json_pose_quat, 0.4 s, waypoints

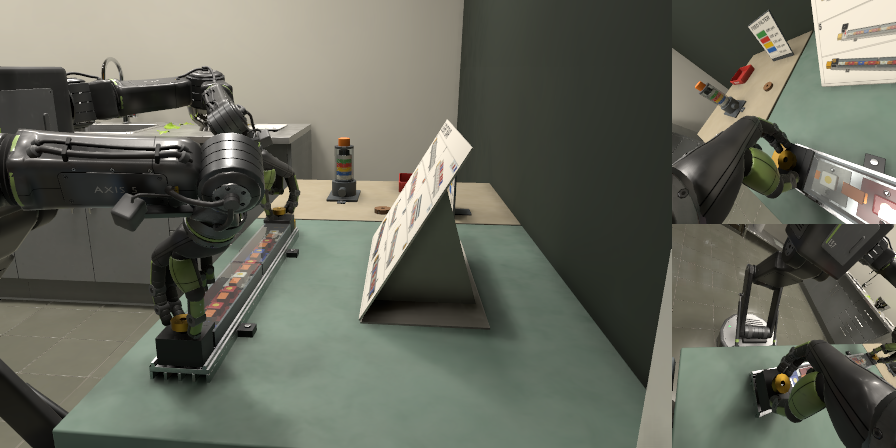R 481 -291 71, 0 0 -100, -76 65 0, 36, tips 14 21 124, 24 72 125, 6 73 126, -10 40 66, -21 39 59. L 480 260 71, 2 -1 -100, -65 -76 -1, 36, tips 15 -21 124, 24 -72 125, 6 -72 125, -10 -40 66, -21 -39 60. Base. Camera 743 -874 368, -12 95 -28, 99 12 0
{"right": {"position": [0.481, -0.291, 0.071], "rotation": [0.003, 0.420, -0.908, 0.001], "gripper": 0.036, "thumb": [0.014, 0.021, 0.124], "index": [0.024, 0.072, 0.125], "middle": [0.006, 0.073, 0.126], "ring": [-0.010, 0.040, 0.066], "little": [-0.021, 0.039, 0.059]}, "left": {"position": [0.480, 0.260, 0.071], "rotation": [0.002, 0.938, -0.347, 0.014], "gripper": 0.036, "thumb": [0.015, -0.021, 0.124], "index": [0.024, -0.072, 0.125], "middle": [0.006, -0.072, 0.125], "ring": [-0.010, -0.040, 0.066], "little": [-0.021, -0.039, 0.060]}, "base": [0.000, 0.000, 0.000]}

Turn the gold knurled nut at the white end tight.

{"right": {"position": [0.480, -0.291, 0.072], "rotation": [0.003, 0.425, -0.905, 0.007], "gripper": 0.037, "thumb": [0.014, 0.020, 0.124], "middle": [0.006, 0.073, 0.125], "ring": [-0.010, 0.040, 0.065]}, "left": {"position": [0.477, 0.260, 0.071], "rotation": [0.003, 0.939, -0.342, 0.012], "index": [0.024, -0.073, 0.125]}}
